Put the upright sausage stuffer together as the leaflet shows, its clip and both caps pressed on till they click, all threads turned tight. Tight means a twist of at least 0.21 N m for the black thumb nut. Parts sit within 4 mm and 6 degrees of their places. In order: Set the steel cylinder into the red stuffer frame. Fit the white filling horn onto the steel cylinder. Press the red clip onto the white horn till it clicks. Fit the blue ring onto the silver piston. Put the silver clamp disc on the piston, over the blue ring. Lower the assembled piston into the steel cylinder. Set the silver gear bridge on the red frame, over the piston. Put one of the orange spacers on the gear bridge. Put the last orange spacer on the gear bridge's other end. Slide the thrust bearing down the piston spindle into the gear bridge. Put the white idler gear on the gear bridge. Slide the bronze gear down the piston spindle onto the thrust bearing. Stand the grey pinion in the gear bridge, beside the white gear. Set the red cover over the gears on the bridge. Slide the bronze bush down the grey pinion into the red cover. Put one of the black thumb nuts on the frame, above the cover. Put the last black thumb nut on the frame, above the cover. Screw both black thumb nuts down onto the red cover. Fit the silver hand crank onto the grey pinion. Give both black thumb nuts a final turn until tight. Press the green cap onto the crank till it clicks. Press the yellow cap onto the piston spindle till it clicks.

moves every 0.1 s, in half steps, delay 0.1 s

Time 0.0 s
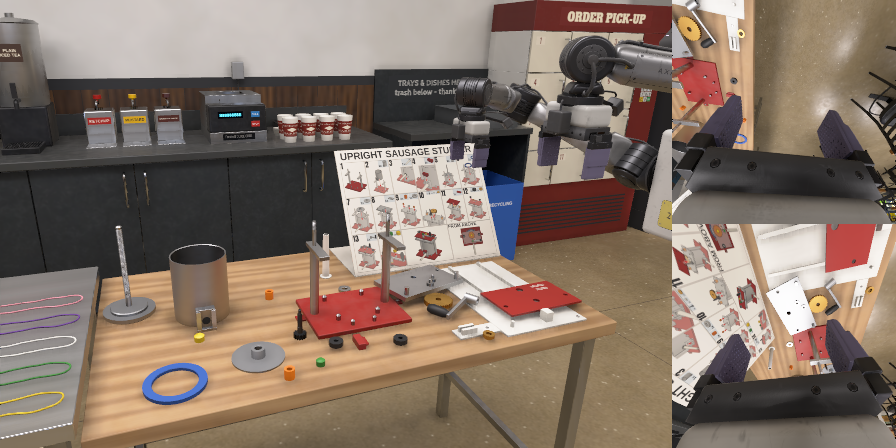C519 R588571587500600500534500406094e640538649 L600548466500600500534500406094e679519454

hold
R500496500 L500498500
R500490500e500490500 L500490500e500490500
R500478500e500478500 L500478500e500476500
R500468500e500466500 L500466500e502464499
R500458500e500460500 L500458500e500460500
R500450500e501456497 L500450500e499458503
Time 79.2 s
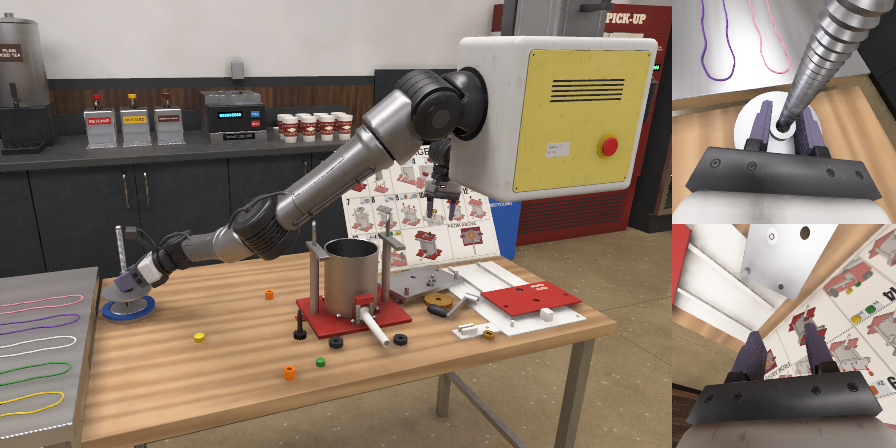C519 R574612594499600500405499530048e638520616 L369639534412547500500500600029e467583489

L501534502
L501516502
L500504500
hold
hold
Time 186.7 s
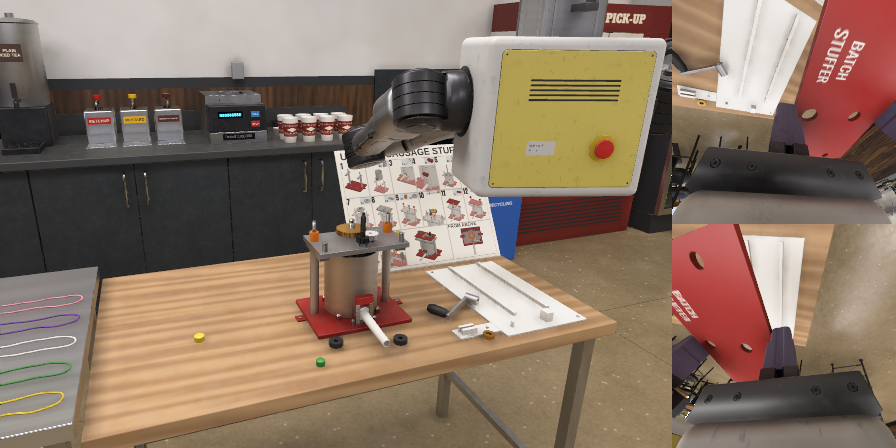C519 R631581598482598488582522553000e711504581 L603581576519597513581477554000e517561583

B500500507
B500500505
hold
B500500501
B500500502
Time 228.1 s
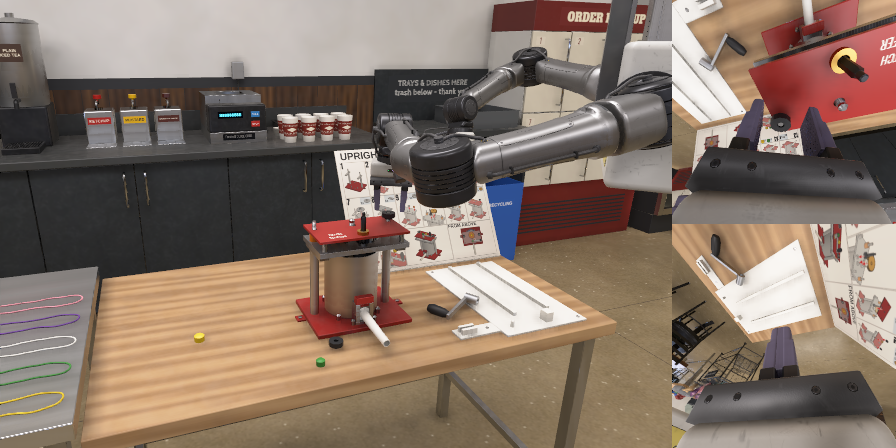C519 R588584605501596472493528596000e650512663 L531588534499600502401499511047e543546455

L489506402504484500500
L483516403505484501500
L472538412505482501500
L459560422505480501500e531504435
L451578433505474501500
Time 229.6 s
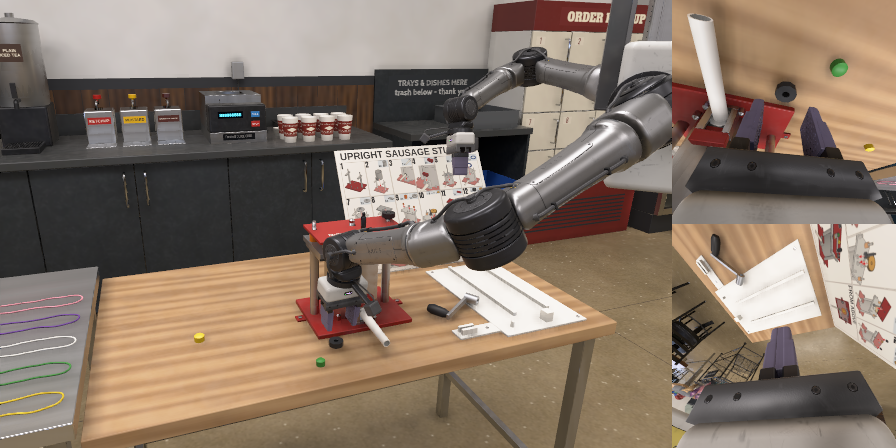C519 R588584605501596472493528596000e650512663 L501642496493599515410500457047e556564435

hold
hold
L501500502
hold
hold
hold
L501500502
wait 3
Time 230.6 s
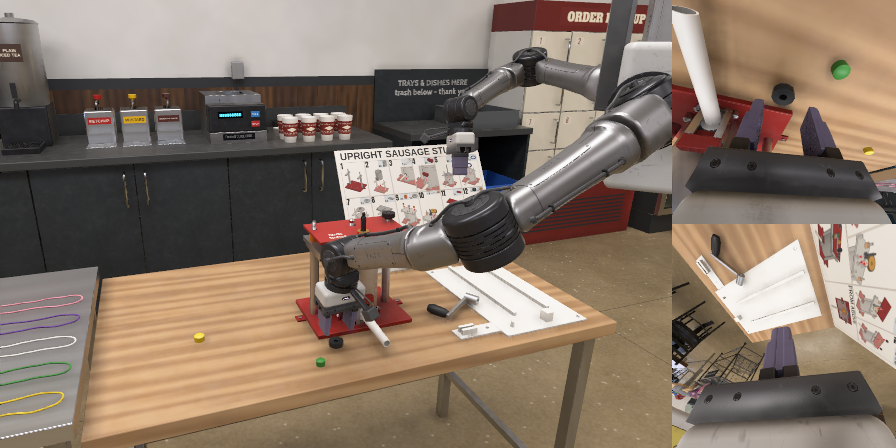C519 R588584605501596472493528596000e650512663 L501643496492598516410500456047e556565435

L500508500
L500518500
L501530502
L502536503
L502534503
L501528502500502500492
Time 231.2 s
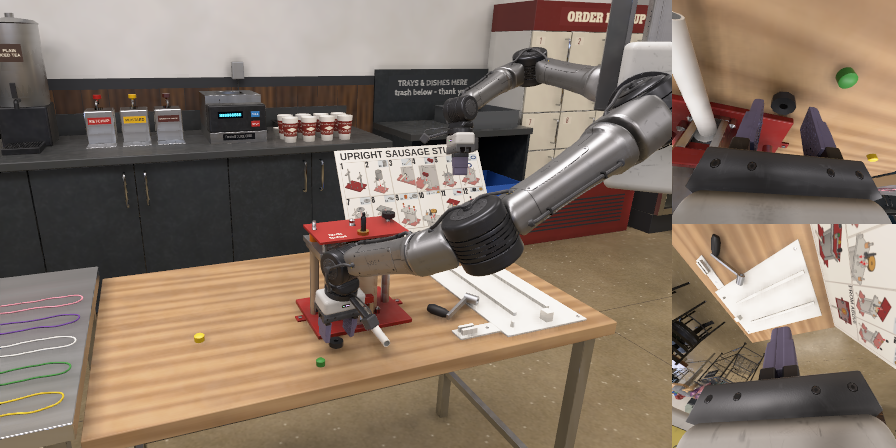C519 R588584605501596472493528596000e650512663 L501649497492598516410500456047e557568438

L498518501
L497512499
hold
hold
hold
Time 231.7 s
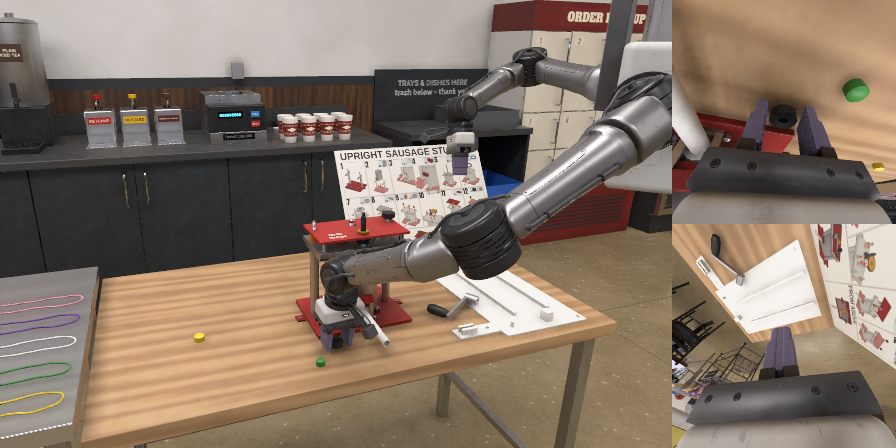C519 R588584605501596472493528596000e650512663 L500654497493598516410500457039e557570440

L500500500500500500481
hold
hold
hold
hold
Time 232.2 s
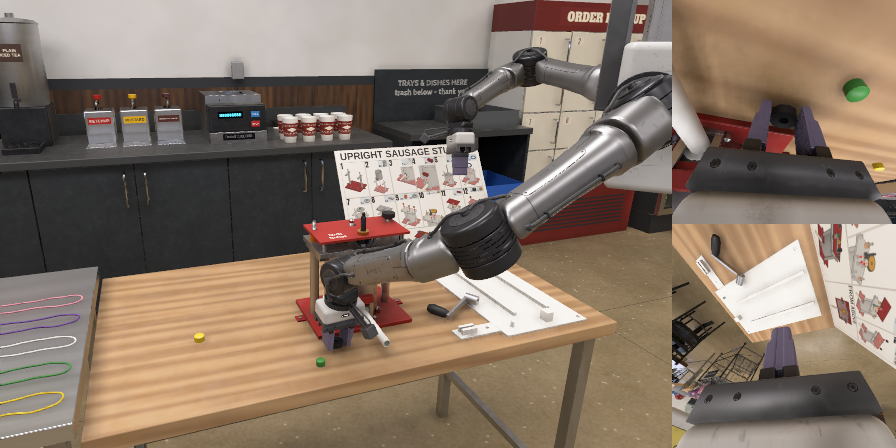C519 R588584605501596472493528596000e650512663 L500654497493598516410500457031e557570440

hold
L501494502
L500488500500498500500
L498470497
L492454495
L474442492
L453438488
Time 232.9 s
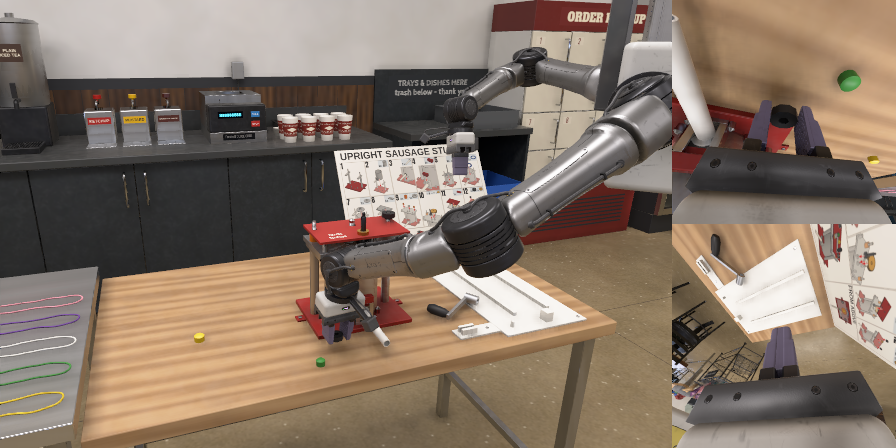C519 R588584605501596472493528596000e650512663 L500646496492598516410500456031e556566437

L431438485
L416438484500498500500
L416434491
L428428500e470462543
L451418519498498501500
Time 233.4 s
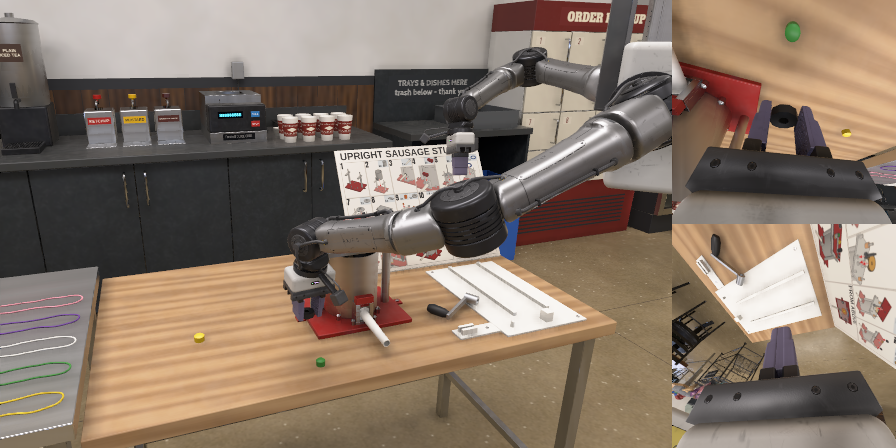C519 R588584605501596472493528596000e650512663 L483631493493598516410500456031e551561443

L473408537498496501500
L490406550
L500404556500496500500
L506406561
L510412564
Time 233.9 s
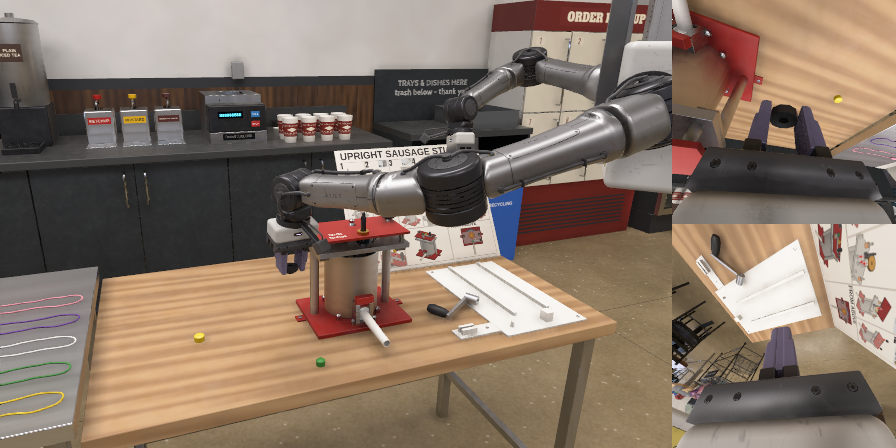C519 R588584605501596472493528596000e650512663 L476608503492599515412500453031e546550449

L519422572501498497500e487462526
L529434576502496499500e487470529
L537448578500496500500e491480528
L541464573
L536480558
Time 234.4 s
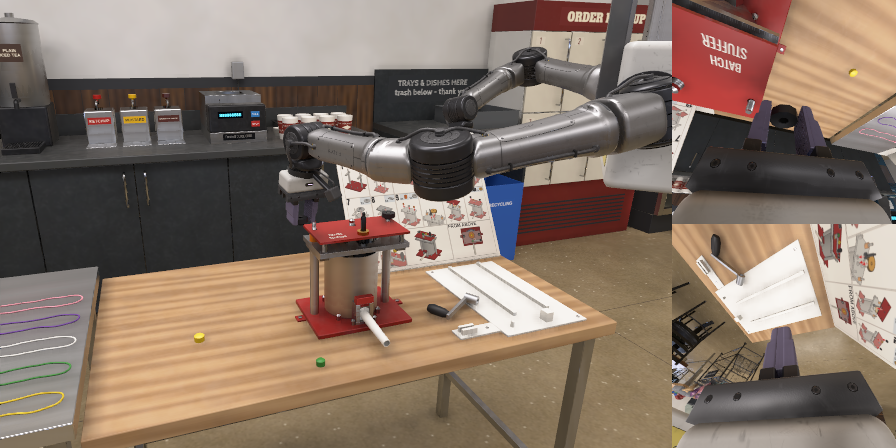C519 R588584605501596472493528596000e650512663 L483587523491599515413500451031e542542457

L524490537
L512498516
hold
hold
hold
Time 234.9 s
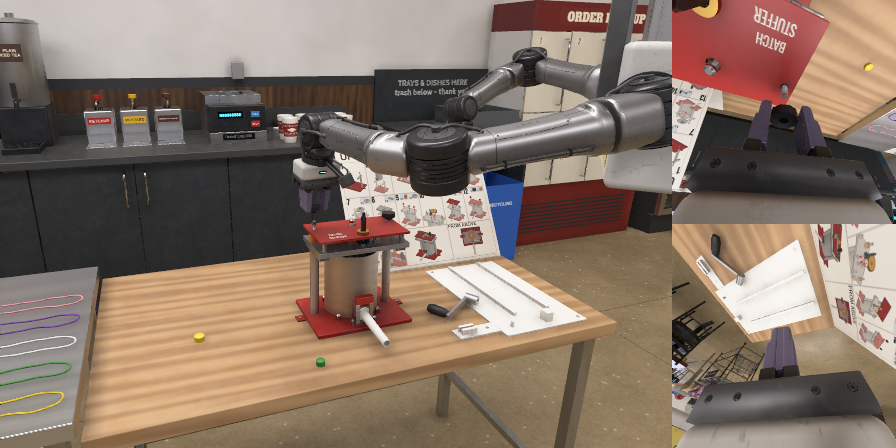C519 R588584605501596472493528596000e650512663 L487585530492599515413500451031e542542459

L499500498500498500500
hold
L500504500
L502510499
L502520499
L502524496
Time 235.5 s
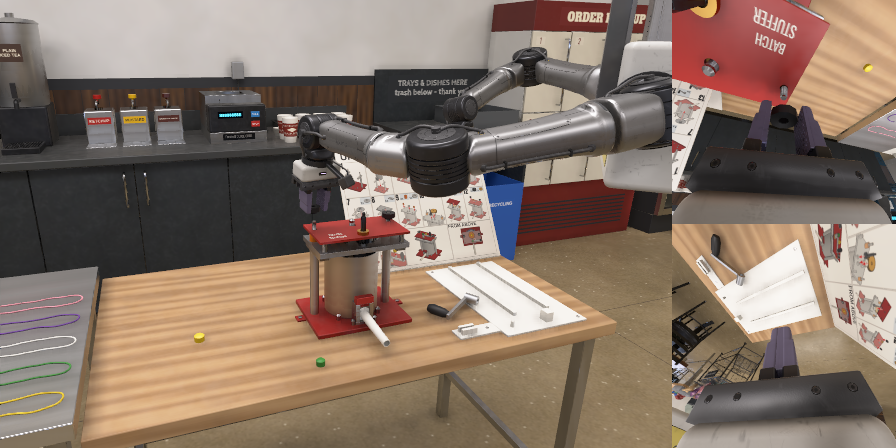C519 R588584605501596472493528596000e650512663 L487586530491599515413500450031e542543459

L502524499
L502522499
L500520500
L500520500
L500516500
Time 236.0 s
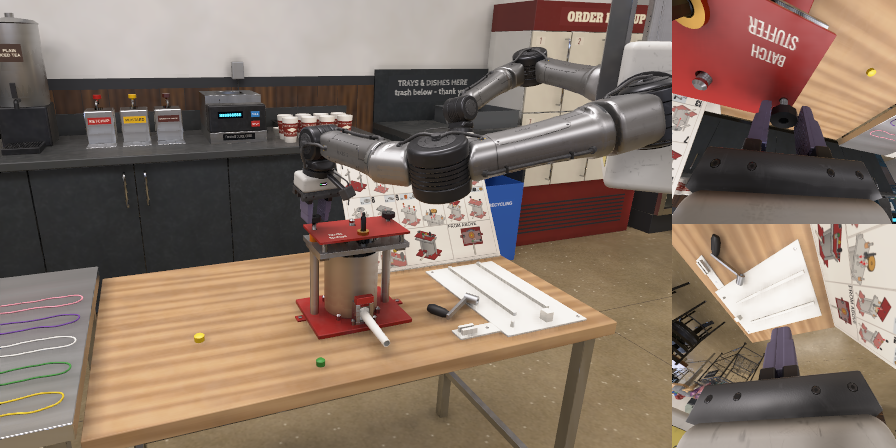C519 R588584605501596472493528596000e650512663 L488592530491599515413500450031e543545459

L500510500
hold
hold
L499500498503500501510
L499500498503500501509
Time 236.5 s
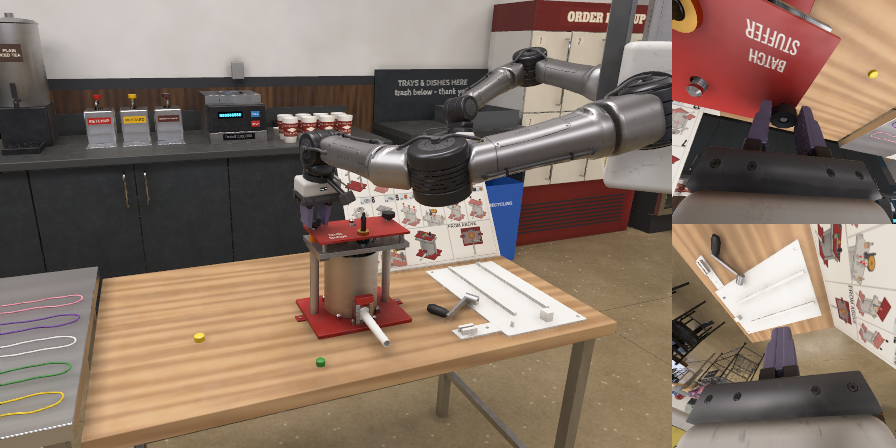C519 R588584605501596472493528596000e650512663 L488595530491599515413500450031e543547459

L499500498500500500500
hold
hold
hold
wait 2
L500488500
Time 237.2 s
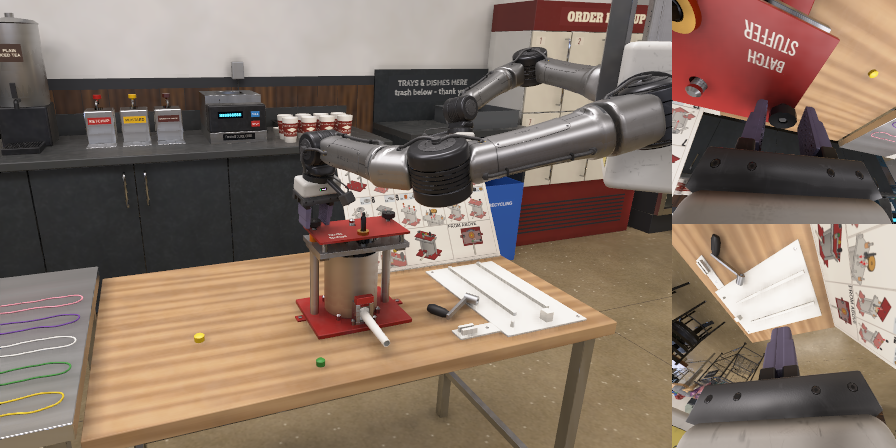C519 R588584605501596472493528596000e650512663 L487595530491598515413500450040e543547459

R499500498500500500540 L500476500500496500500
R488498488502504499540 L500462500501486497500
R473494474503512498540 L500458500499472494500
R451488452507520496540 L498460501499452491500e496476505
R433484433509528492540 L498470501501436490500
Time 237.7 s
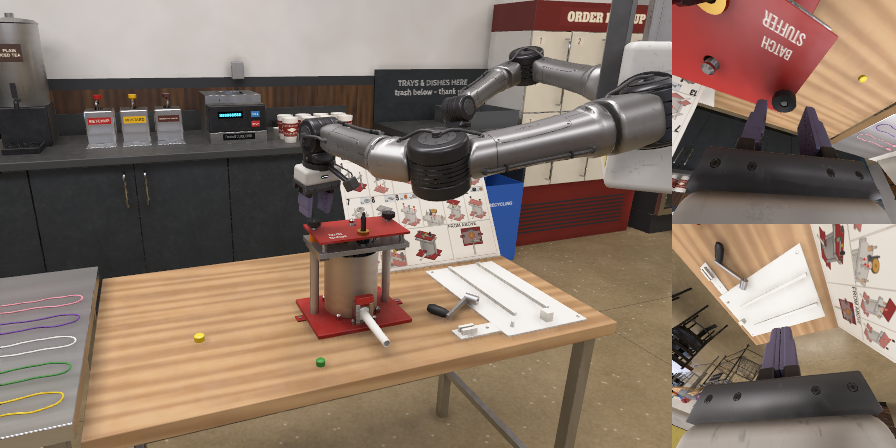C519 R583583599501597475501525597008e642510660 L488586530492599514425503434040e542542459

R422486418512534493533e391470429 L497478499503428489500
R419494413512538493500e392472420 L500480500503426489500
R416498413513538495500e397480412 L501478502502424487500
R416502413513538495500e402492405 L500478500500424488500
R416504413511538496500e411496399 L500478500501424490500
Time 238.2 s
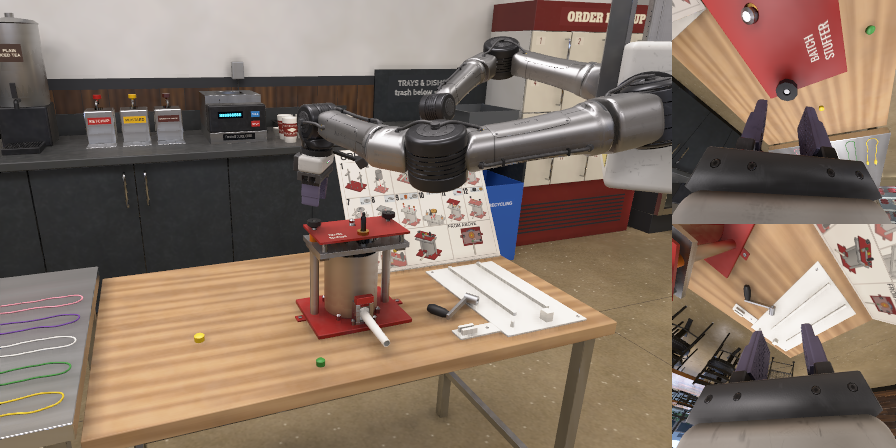C519 R564581580501599484531515594041e620505643 L487581530494599511477509403040e541541461

R418506412511538496500e418500393 L500478500501424490500
R418510412512538497500e428506389 L500482500499424491500
R417512414512536500500e434514384 L500486500499424491500
R422518418512536500500e444524385 L500496500500424493500
R429522426512534500500e454534390 L500508500499422494500
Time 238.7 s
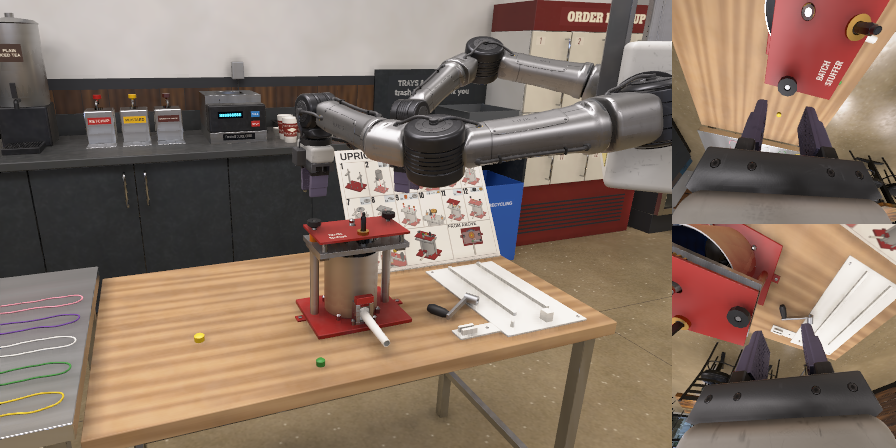C519 R542583556500600495561504579041e599506614 L487576530496600507545508411040e541539463

R447520445507524500500e468530414 L502516499499422494500
R466512466505514501500 L501520502499424494500
R484506489503508501500 L501522502499424494500
L501524502499424494500
L500522500497422495500
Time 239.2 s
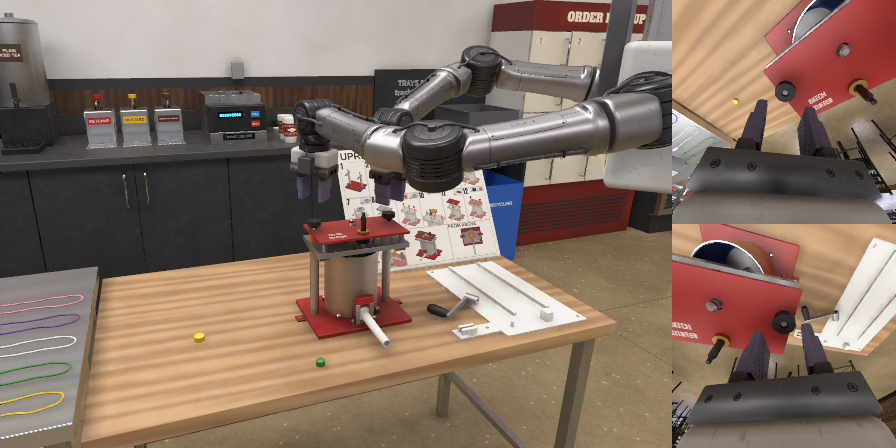C519 R532587546501600500573499568041e591512595 L487580530498600504592503462040e541542466

L500522500498424497500
L500520500498428497500e502510508
L500518500496434498500e502506508
L500512500497452499500
L500510500499470498500
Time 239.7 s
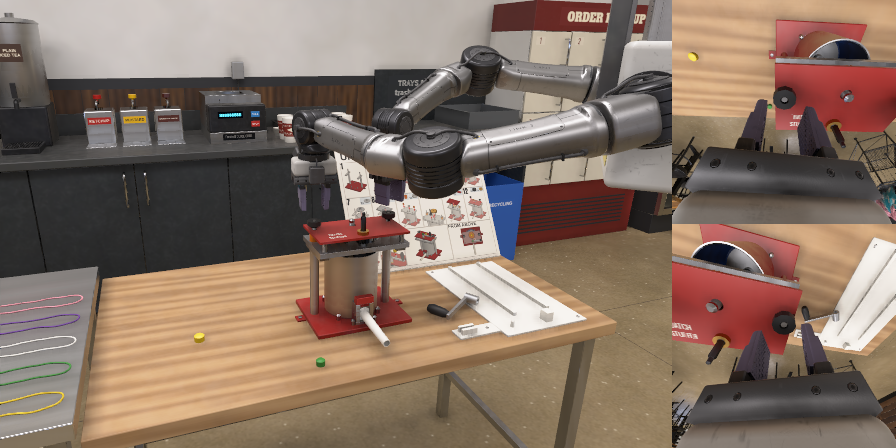C519 R532587546500600500573500568041e591512595 L487586530500600500597500525040e542545469

L500504500500486500500
hold
L500500500500500500500
hold
hold
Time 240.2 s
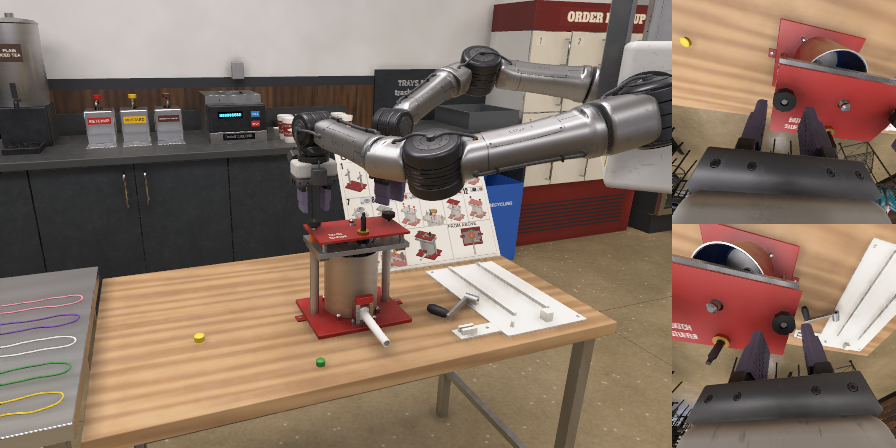C519 R532587546500600500573500568041e591512595 L487586530500600500594500534040e542546469

R498506501 L500506500
R498512501 L500514500
R500524500 L500524500
R500530500499498503500 L501530502
R498532501 L501532502
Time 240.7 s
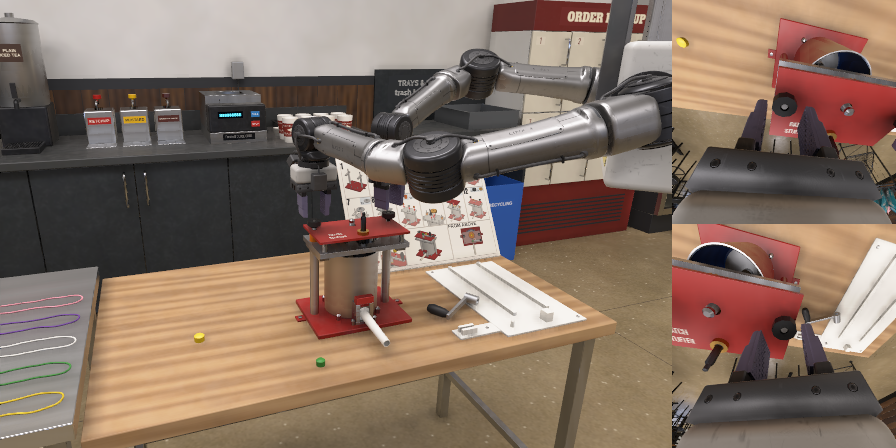C519 R532591546500600500573500568041e591515595 L487591530500600500594500534040e543548470

R498526501500500500500 L500528500
R500518500 L499518498
R500510500 L499510498
R500506500 L500504500
hold
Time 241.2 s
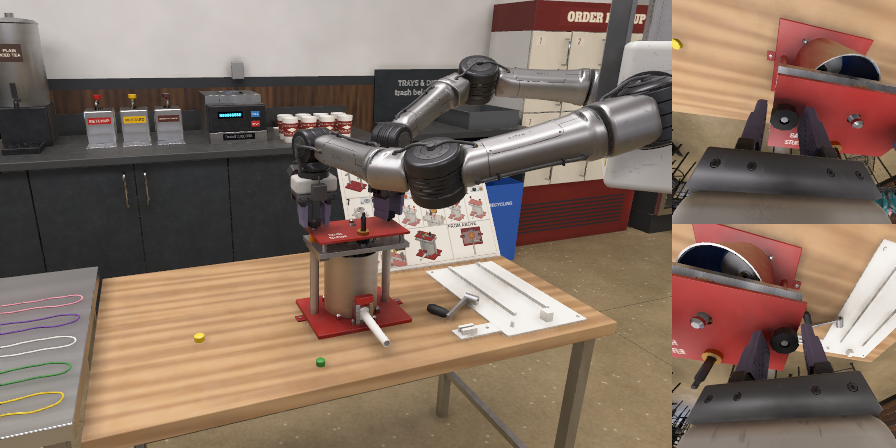C519 R532595546500600500573500568041e591518594 L487595530500600500594500534040e543550470

hold
R500500500500500500486 L500500500499500498487
hold
L500500500500500500500
hold
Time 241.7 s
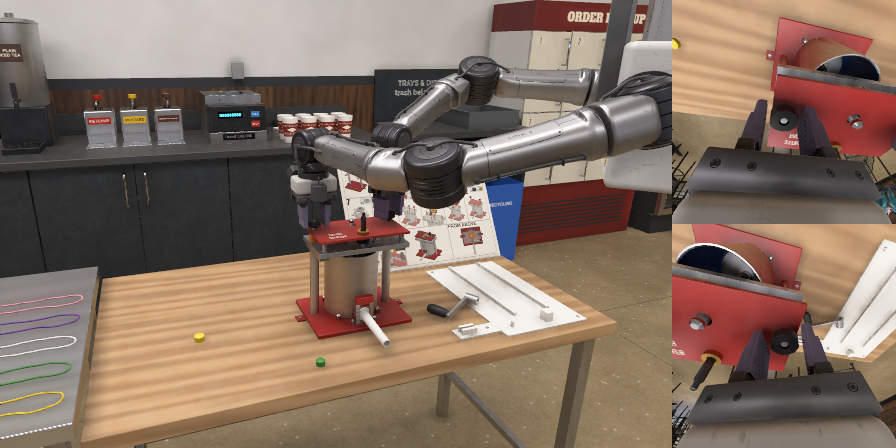C519 R532596546500600500573500568041e591518594 L488596530501600500594499534040e543550471

hold
L500500500
R499500498500504500500 L500500500500504500500
R499500498500522500500e499494494 L500500500500522500500
R499500498498546501500 L500500500500546500500
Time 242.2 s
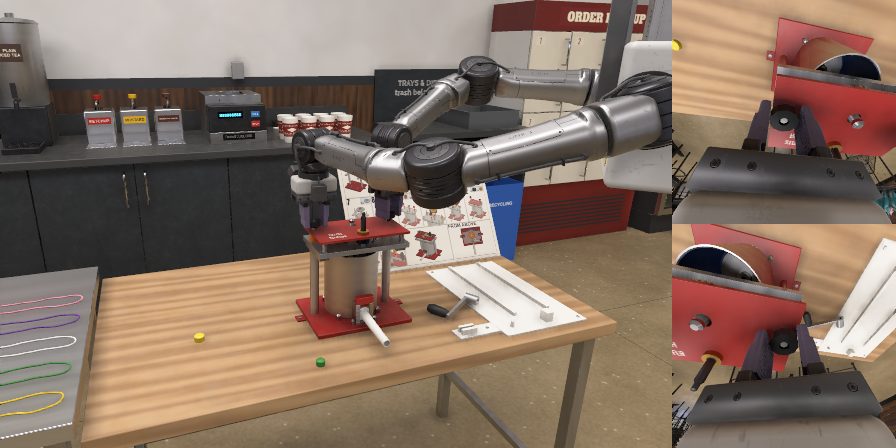C519 R532596546500600500575500566032e591518594 L488596530501600500595499531032e543550470

R499500498498576501500e500484493 L500500500500576500500
R499500498500598500500e502498499 L500500500500598500500
R499500498500610500500 L500500500500610500500
R499500498498612501500 L500500500500612500500e496486498
R499500498498612501500e500498500 L500500500502612499500
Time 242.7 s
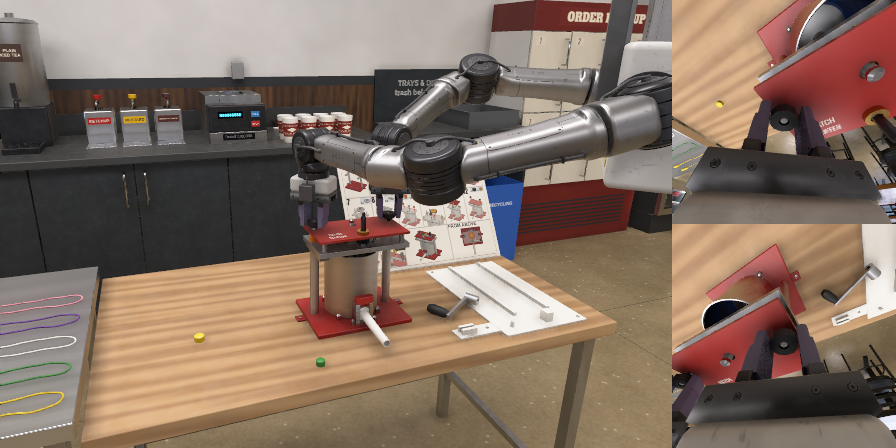C519 R532596546500600500599500484032e591517593 L487596530500600499584499446032e543548470

R497500499500612500500 L500500500502610499500
R497500499500612500500 L500500500502610499500
R497500499498612501500 L502500499500612500500
R497500499499612503500e501506506 L502500499500612500500e498488497
R497500499501612502500 L502500499502612499500
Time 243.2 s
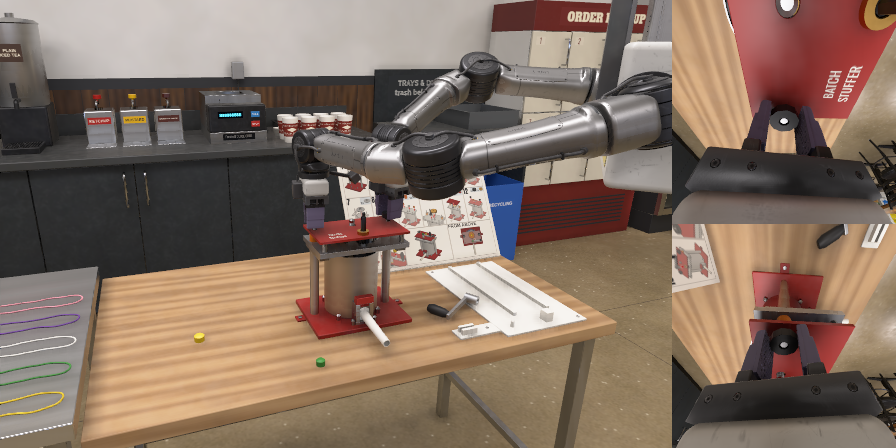C519 R532596546500600500548500412032e591516593 L487596530500600499509499400032e542547470

R497500499498612501500 L502500499502610499500
R497500499498612501500 L502500499502610499500
R497500499500612500500 L502500499500612500500
R497500499500612500500 L502500499500612500500e496490498
R497500499499612503500e502506508 L502500499502612499500
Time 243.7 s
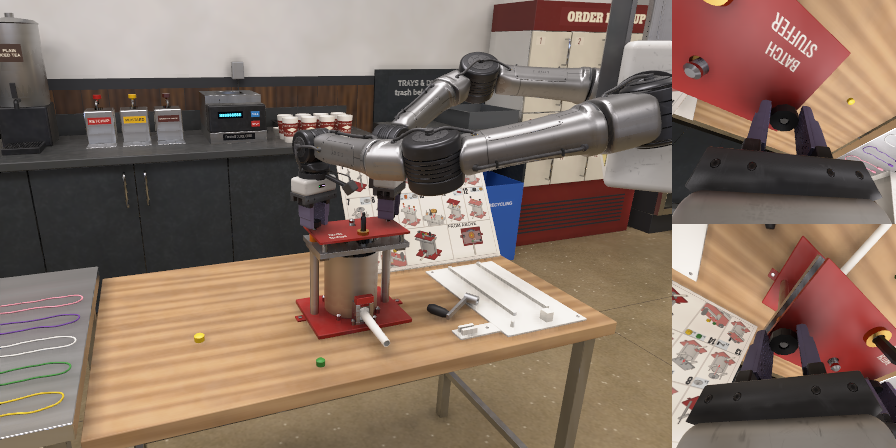C519 R532596546500600500442500418032e590516592 L487596530500600500415500448032e542544469

R497500499501612502500 L501500497500612500500
R498500501500612500500 L501500497500612500500
R497500499498612501500 L501500497499612498500
R498500501498610501500e500502504 L501500497499610498500
R498500501498606501500 L499500498500606500500
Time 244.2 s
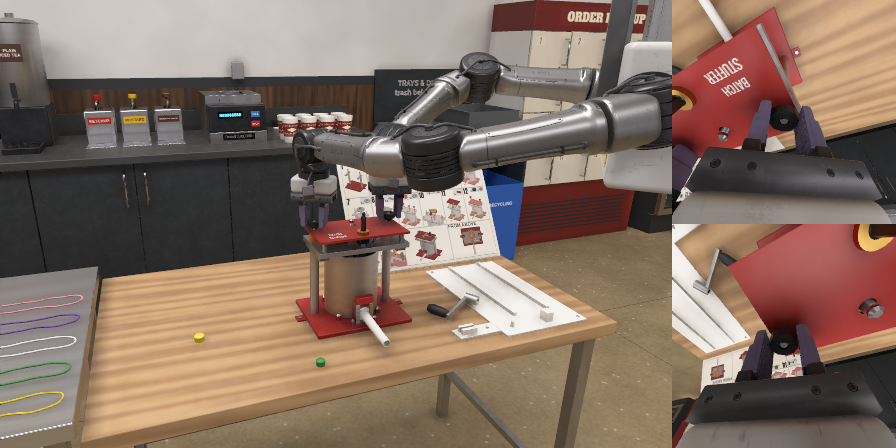C519 R532596546500600500400500496032e591516593 L488596530500600500407500536032e541543469

R498500501500590500500 L499500498500588500500e497490502
R498500501501564502500 L499500498500564500500
R498500501501536502500 L499500498500536500500
hold
hold
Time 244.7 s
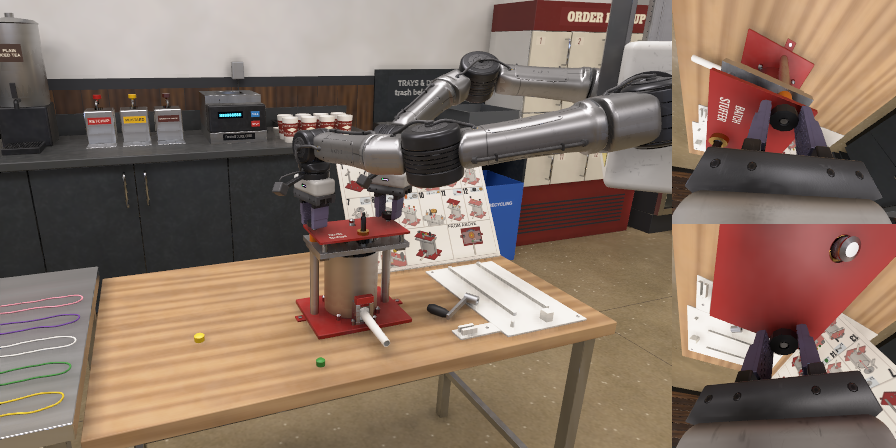C519 R532596546500600500415500553032e591516593 L488596530500600500443500582032e541542469

hold
R498500501500500500510 L499500498500500500510
R498500501500500500509 L499500498500500500509
hold
hold
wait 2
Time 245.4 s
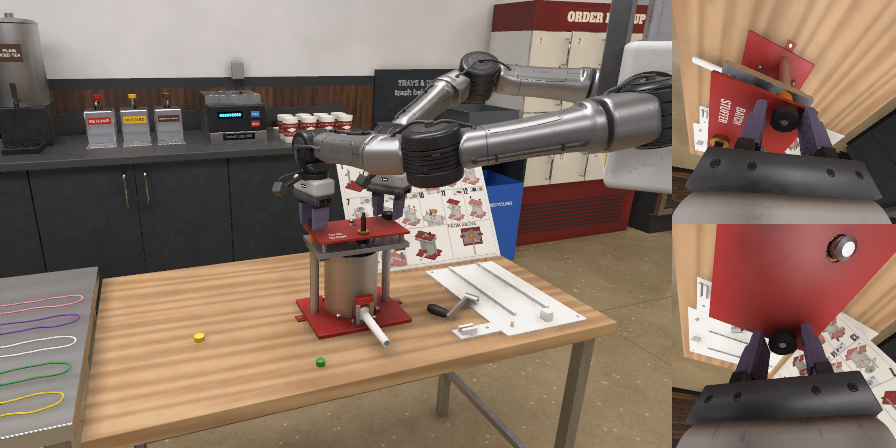C519 R532596546500600500415500553041e590516593 L487596530500600500443500582041e541542469

R502500499500486500500 L500498500500488500500
R501498497500466500500 L500498500500466500500
R500498500500440500500 L500498500500440500500
R500500500502412499500e502506503 L500500500500414500500
R500500500502396499500 L500500500500396500500
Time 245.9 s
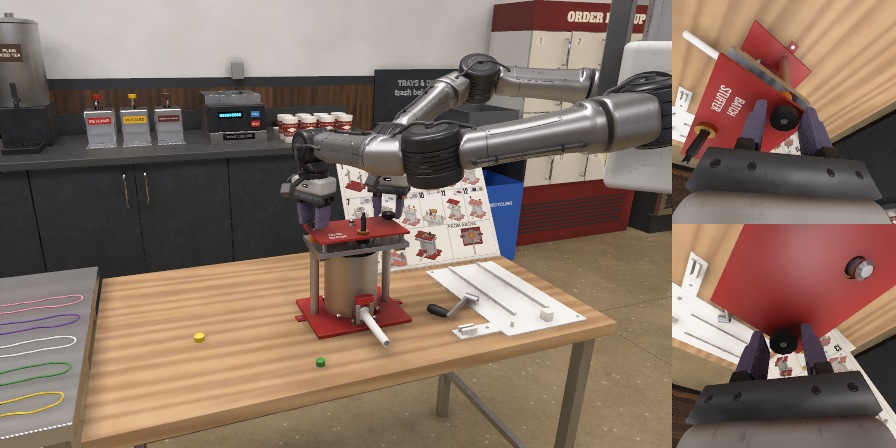C519 R532596546500600500403500524041e591517593 L487595530500600500420500560041e541542469

R499500498500392500500 L500500500500390500500
R499500503500390500500e501512509 L500500500499390498500e500500504
R501502502500390500500 L501502502499390498500
R500500500500390500500 L498500501498390501500
R501500497500390500500e501512506 L500502500498390501500
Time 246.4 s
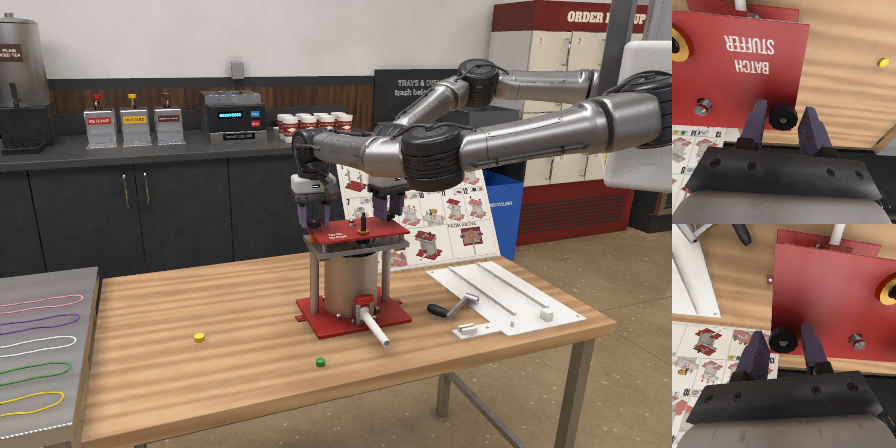C519 R532596546500600500434500425041e591521596 L487596530500600500410500457041e542544469

R500500500500390500500 L500500500500390500500
R498500501500390500500e501506502 L500500500500390500500e502504499
R499500503502392499500 L500500500500390500500
R500500500502390499500 L500500500500390500500
R502500499500390500500e500508504 L500500500500390500500
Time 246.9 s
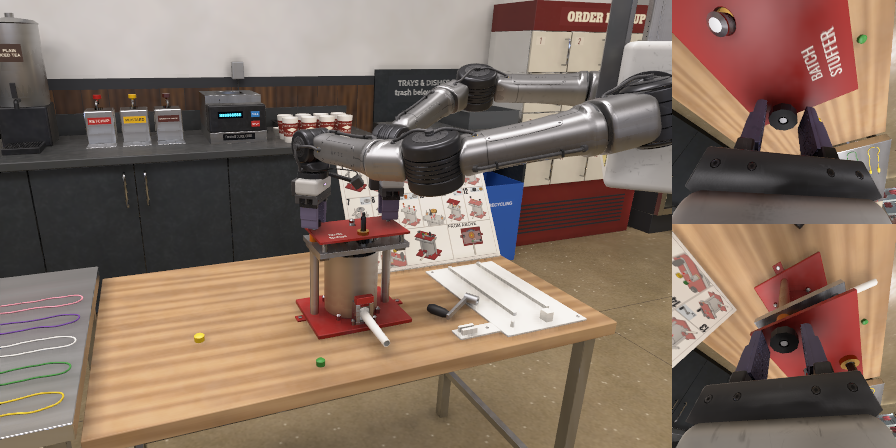C519 R532595546500600500518500402041e591523596 L487595530500600500478500402041e542545469

R502500499500390500500 L501500502500390500500
R500500500500390500500 L500500500500392500500
R500502500500390500500e500508500 L502502499500392500500e499506498
R500500500502390499500 L502500499498390501500
R499500498502390499500 L498498501498390501500
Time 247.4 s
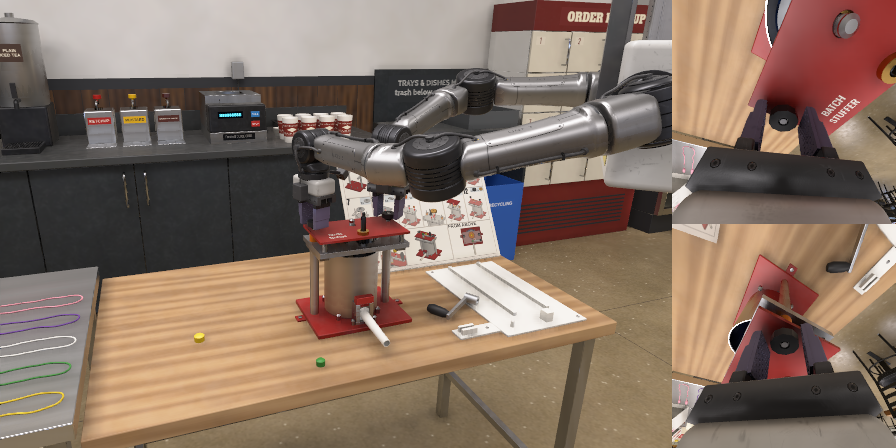C519 R532596546500600500596500472041e591525597 L487596530500600500577500436041e543547470

R499500498500390500500e501506502 L498500501500390500500
R500500500500390500500 L500500500500390500500
R501500502500402500500 L502500499500402500500
R500500500500424500500e501502502 L500500500500424500500e502502496
R500500500500452500486 L500500500500452500486
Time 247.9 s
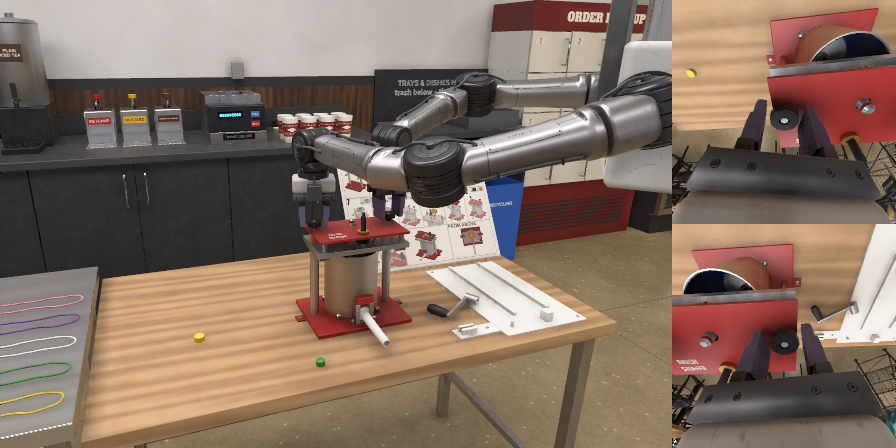C519 R532596546500600500585500553041e591527598 L487596530501600500599499514041e543550470

R500498500500478500500 L499498498500478500500
R500500500
hold
hold
hold
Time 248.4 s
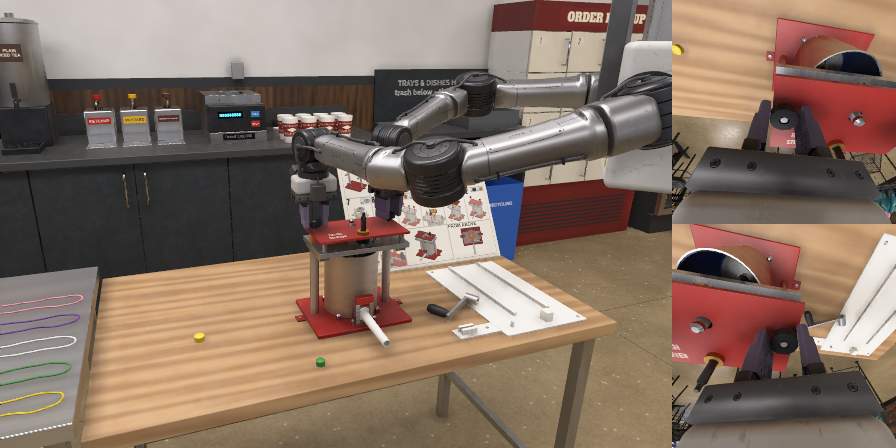C519 R532596546500600500576500565032e591527598 L488595530501600500596499529032e543550470

R498500501500512500500 L498502501498512501500
R498500501500534500500 L498502501500534500500
R497500499500562500500 L498502501500562500500
R497500499500588500500e501492497 L500502500501588502500
R497500499500604500500 L500502500501604502500
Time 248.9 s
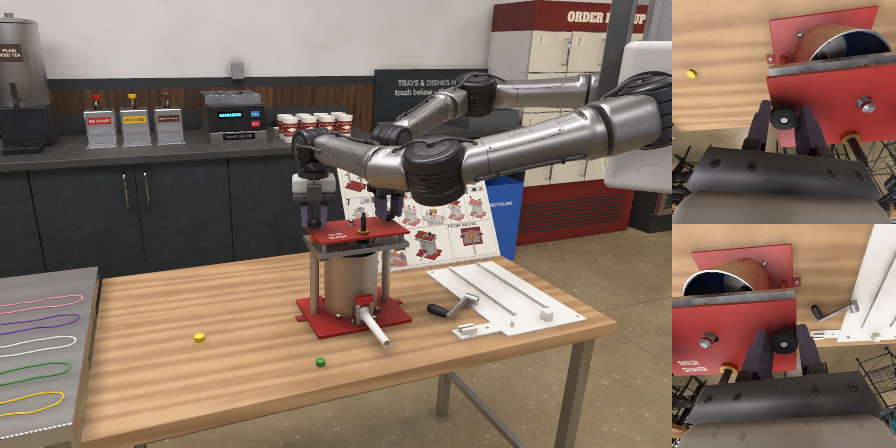C519 R532596546500600500593500538032e591527598 L487595530501600500600499498032e543549470

R497500499501610502500 L500502500500610500500
R497500499501610502500e498492497 L500502500500612500500e496488498
R497500499500610500500 L500502500500612500500
R497500499499612503500e498492497 L500502500500612500500
R497500499499612503500 L500502500500610500500
